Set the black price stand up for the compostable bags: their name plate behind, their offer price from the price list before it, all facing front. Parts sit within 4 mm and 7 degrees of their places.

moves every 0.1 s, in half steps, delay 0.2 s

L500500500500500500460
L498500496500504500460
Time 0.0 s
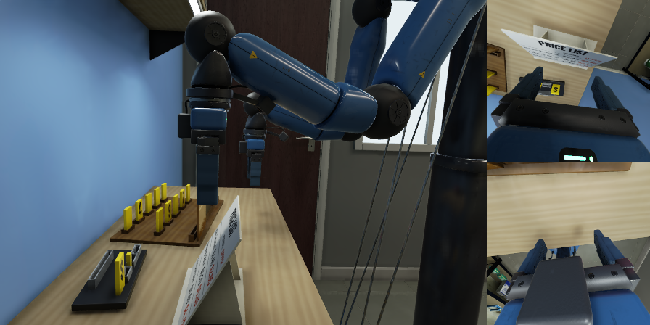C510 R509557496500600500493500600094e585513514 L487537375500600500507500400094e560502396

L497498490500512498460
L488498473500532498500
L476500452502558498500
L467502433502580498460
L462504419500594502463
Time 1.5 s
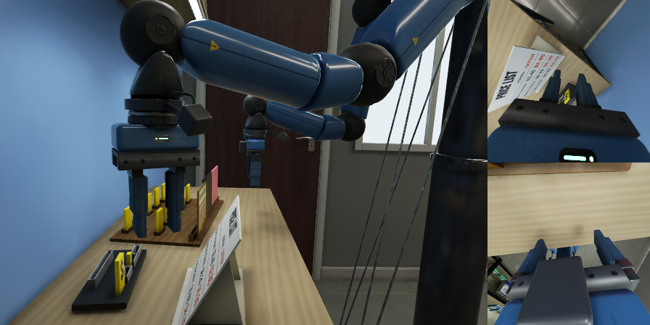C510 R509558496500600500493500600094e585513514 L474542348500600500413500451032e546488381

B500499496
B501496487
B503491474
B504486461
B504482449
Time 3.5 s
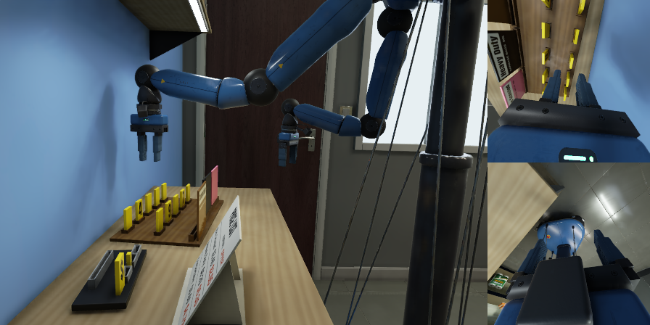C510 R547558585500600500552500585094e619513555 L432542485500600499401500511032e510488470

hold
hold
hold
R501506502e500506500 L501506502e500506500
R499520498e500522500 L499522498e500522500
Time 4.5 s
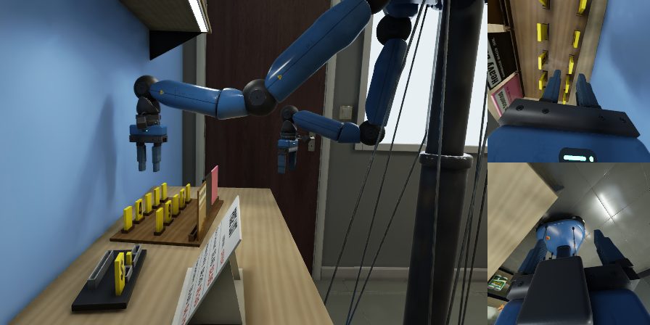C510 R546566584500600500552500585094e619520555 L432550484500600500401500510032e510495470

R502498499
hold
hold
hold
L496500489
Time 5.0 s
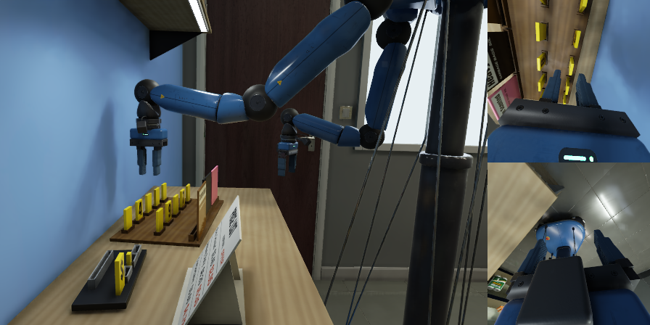C510 R547567585500600500552500585094e619523554 L432552485500600500401500510032e510498470

L493502474
L489508451500498500500
L486520434
L485542441500498500500
L491556461
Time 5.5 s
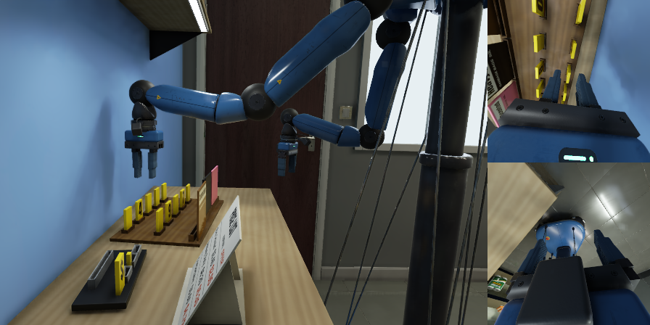C510 R547568585500600500552500585094e619523554 L431553479500600500400500510032e509498467

L497548483
L501528497
L501510502
L501502502
hold
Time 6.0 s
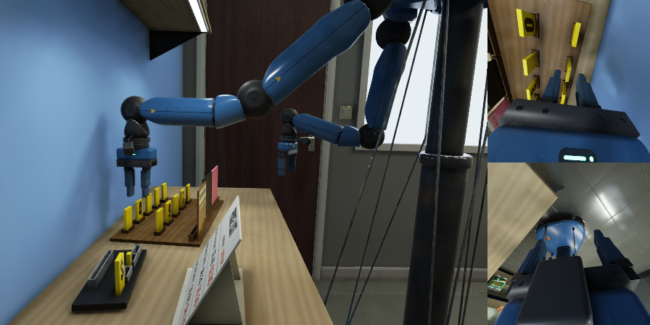C510 R546567585500600500552500585094e619523554 L428564469501600500400501509032e507496463

hold
hold
hold
L500512500501498502500
L502526499
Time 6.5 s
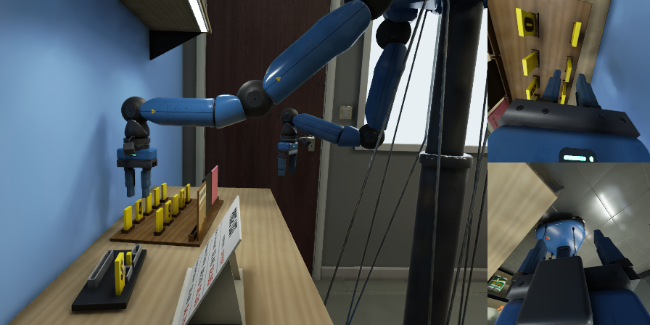C510 R547567584500600500552500585094e619523554 L428564470500600500400500509032e507496464

L502542499
R500500500 L500550500
L500544500
L500530500500500500468
L500514500
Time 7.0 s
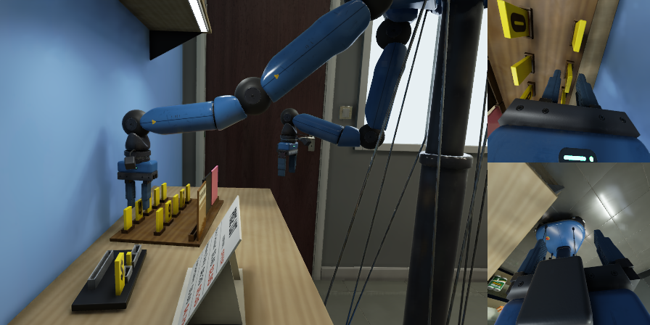C510 R547568585500600500552500585094e619523554 L429574469500600500400500508032e506494463

hold
hold
hold
hold
L500498500
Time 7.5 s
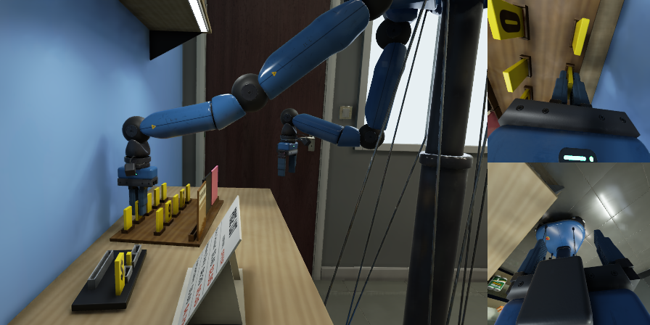C510 R547568585500600500552500585094e619523555 L429577469500600500400500508011e504492464

L500490500
L500476500
L502448499
L503424493
L508422474500498500500
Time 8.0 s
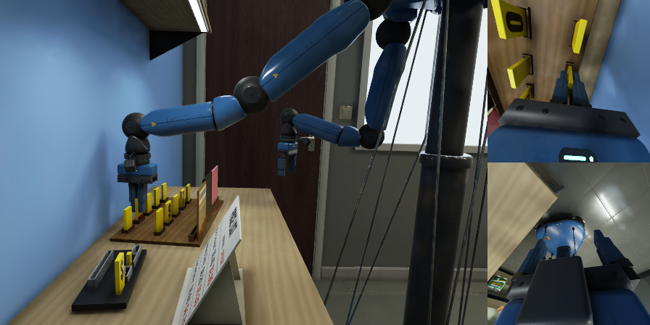C510 R546568585500600500552500585094e619523555 L428573469500600500400500508011e505494464

L515432451500496500500
L521458419500494500500
L526484393499492498500
L528498380499490498500
L530500376500490500500
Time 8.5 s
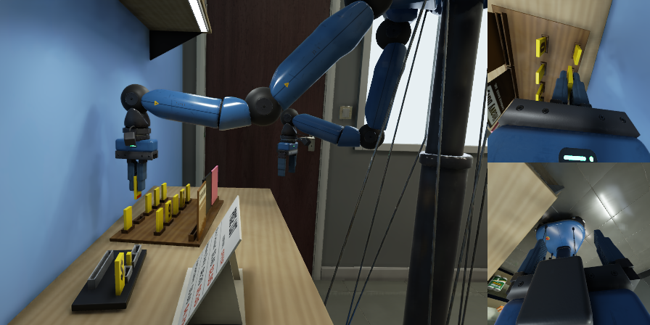C510 R547568585500600500552500585094e619523555 L431557459499600500400499505011e512500459

L531500378500490500500
L531500378500490500500
L530500379500490500500
L531500378499490498500
L531500381497490499500
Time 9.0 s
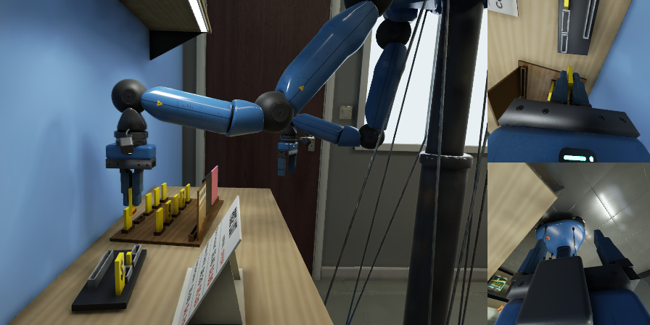C510 R547568585500600500552500585094e619523554 L440557422499600501400499495011e517504445

L528504387498492501500
L522518409500494500500
L516532437500494500500
L508548467
L503554489
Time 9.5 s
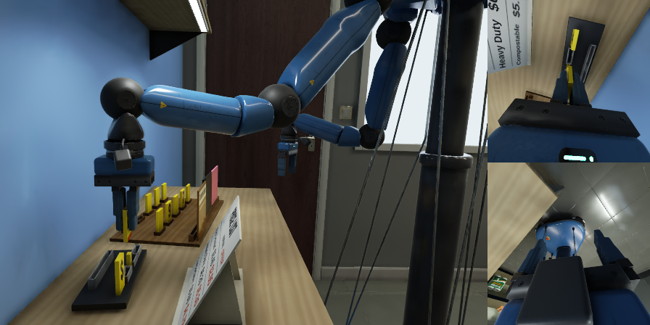C510 R547567585500600500552500585094e619523555 L447559395500600501401500488011e519501431

L499542498
L500522500
L501508502
hold
L500500500
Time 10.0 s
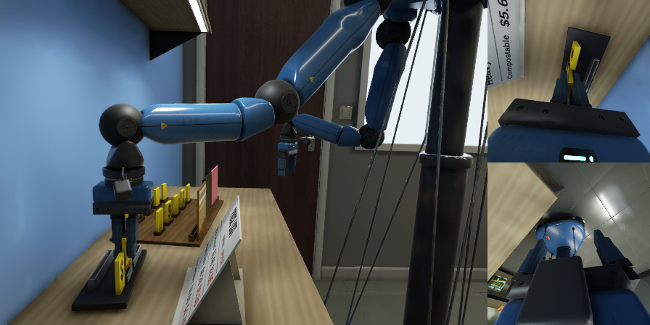C510 R546568585500600500552500585094e619523555 L448570390499600500401499486011e518499428

hold
hold
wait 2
L500502500
L499506498499502498500
L496508498
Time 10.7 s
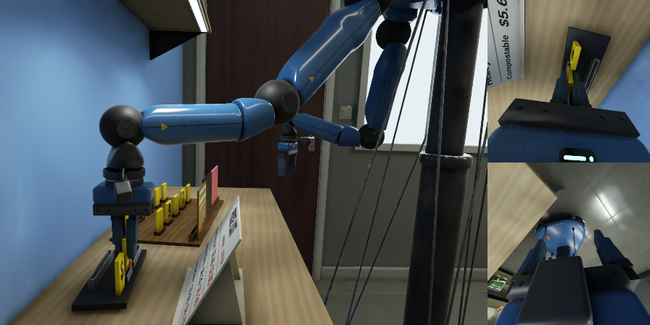C510 R546568585500600500552500585094e619523555 L448571390499600500401499486011e518499428

L497508499
L500508500
L500510500
L500510500
L502510499
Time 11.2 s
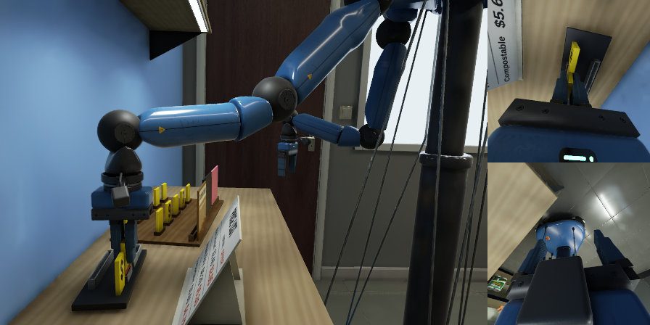C510 R546568585500600500552500585094e619523555 L448573390500600500401500487011e516497427

L502510499
L500510500
L500506500
hold
hold
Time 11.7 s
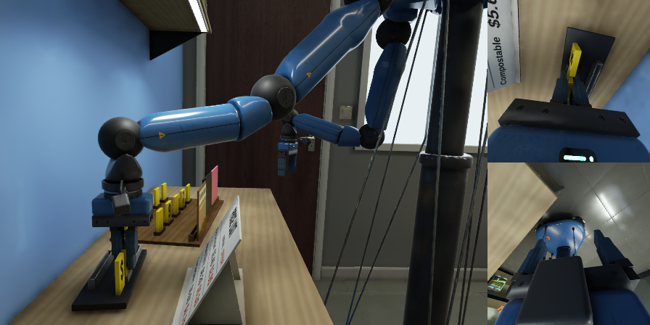C510 R547568585500600500552500585094e619523555 L448576390500600500401500487011e515496427

L500504500500500500521
hold
hold
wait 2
L500498500
L503490501
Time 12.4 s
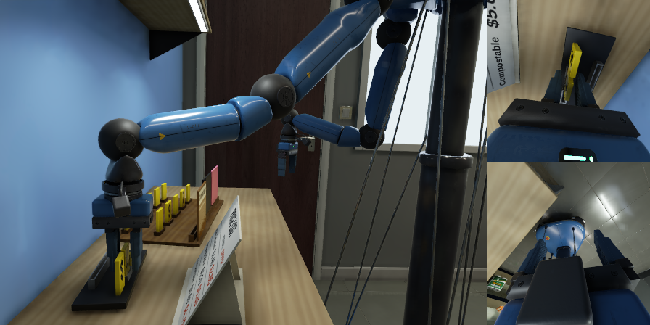C510 R547568585500600500552500585094e619523555 L448576390500600500401500487032e515496427

L503480501
L500460504
L500436512
L502436534500502500500
L505458570500504500500
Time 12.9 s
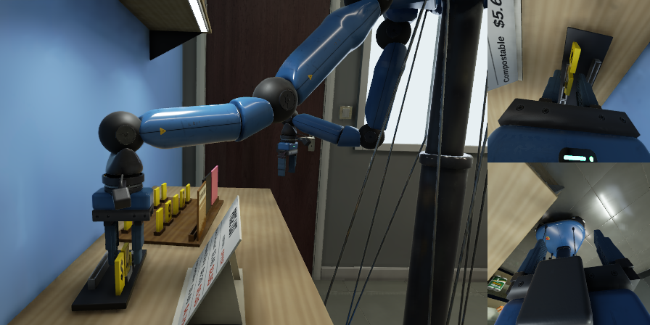C510 R547568585500600500552500585094e619523555 L448572390500600500401500487032e517498428

L504478600500506500500
L505492621500506500500
L505500632502506499500
L505502632502508499500
L505500632500508500500
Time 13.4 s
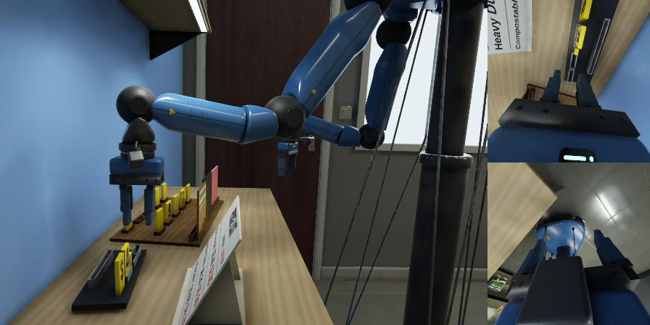C510 R547568585500600500552500585094e619523555 L449561411499600499400499491032e524507440

L507500631500508500500
L507502631502508499500
L504502631502506499500
L504500631502506499500
L506498630502508499500
